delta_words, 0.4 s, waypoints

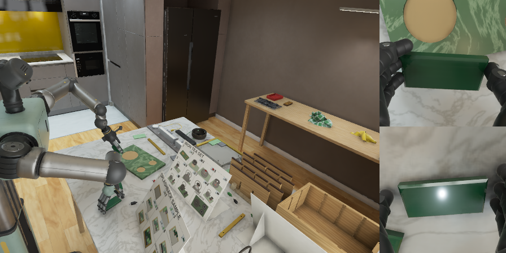R -370 1064 1005, 0 100 -1, -63 -1 -78, 122, tips 0 -71 145, 23 69 147, 0 69 147, -23 68 147. L -430 940 1394, 32 91 26, 55 4 -83, 98, tips 0 60 145, 23 -42 147, 0 -56 146, -23 -55 146. Base. Camera 1080, 3 47 88, 100 -7 0

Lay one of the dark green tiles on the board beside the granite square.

R down 5 near 1 tipaway 0 close 3t500503500i500500500m500498500r500498499 L right 0 close 15t500479501i500500500m500516500r500516500 B500500500
